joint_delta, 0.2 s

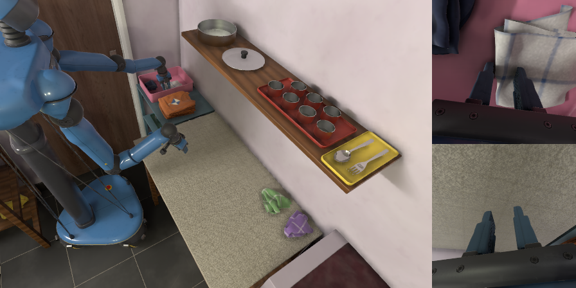R joints 12 8 117 12 -105 -32, 517 -263 98, 35 13 -93, -42 91 -4, 30. L joints 15 57 20 2 -70 -105, 713 383 19, 13 0 -99, 99 1 13, 32. Torso joints 646. Base. Camera 136 -1064 1147, 40 53 -75, 84 -53 7

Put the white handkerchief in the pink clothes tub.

L502494510506504497490 B500500500
